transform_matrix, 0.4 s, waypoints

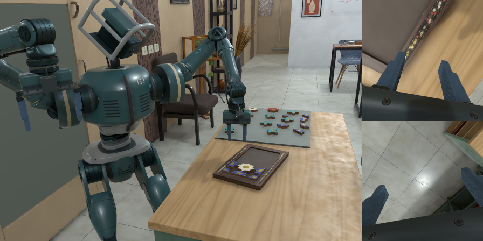R 412 -290 1153, 0 0 -100, 0 100 0, 110. L 252 418 875, 2 1 -100, -70 -71 -2, 50. Base. Camera 1202 -369 1384, -83 46 -32, 50 87 -5
right matrix: -1.000 0.000 0.000 0.412 0.000 1.000 0.001 -0.290 0.000 0.001 -1.000 1.153; gripper: 0.110
left matrix: 0.714 -0.700 0.018 0.252 -0.701 -0.714 0.007 0.418 0.008 -0.018 -1.000 0.875; gripper: 0.050
base: 0.000 0.000 0.000

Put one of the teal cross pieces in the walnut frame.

right matrix: -1.000 0.000 0.000 0.413 0.000 1.000 0.000 -0.291 0.000 0.000 -1.000 1.154
left matrix: 0.950 -0.314 0.002 0.135 -0.314 -0.949 0.009 0.498 -0.001 -0.009 -1.000 0.882; gripper: 0.074
